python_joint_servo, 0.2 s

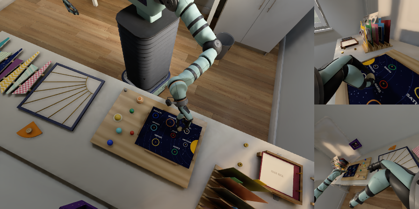R joints 49 56 -23 126 -97 60 -117, 394 -40 329, -45 86 -24, 88 38 -28, 81, tips 13 -10 103, 18 89 104, 3 90 105. L joints 0 68 5 94 45 -87 154, 431 664 81, 56 16 -81, 28 -96 1, 7, tips 13 -26 104, 13 -53 105, 5 -37 53. Torso joints 241. Base. Camera 708 705 807, -35 -25 -90, -69 72 7
right.servo_j([0.856, 0.986, -0.403, 2.191, -1.696, 1.043, -2.042])
right.gripper.move(0.081)
right.move_thumb(0.013, -0.010, 0.103)
right.move_index(0.018, 0.089, 0.104)
right.move_middle(0.003, 0.090, 0.105)
left.servo_j([-0.006, 1.183, 0.079, 1.633, 0.788, -1.521, 2.691])
left.gripper.move(0.007)
left.move_thumb(0.013, -0.026, 0.104)
left.move_index(0.013, -0.053, 0.105)
left.move_middle(0.005, -0.037, 0.053)
torso.move(0.241)
base.move(0.000, 0.000, 0.000)

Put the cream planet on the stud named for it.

right.servo_j([0.855, 0.985, -0.404, 2.190, -1.696, 1.043, -2.045])
left.servo_j([-0.014, 1.132, 0.123, 1.571, 0.749, -1.544, 2.695])
left.gripper.move(0.000)
left.move_thumb(0.014, -0.038, 0.100)
left.move_index(0.015, -0.043, 0.102)
left.move_middle(0.005, -0.038, 0.053)
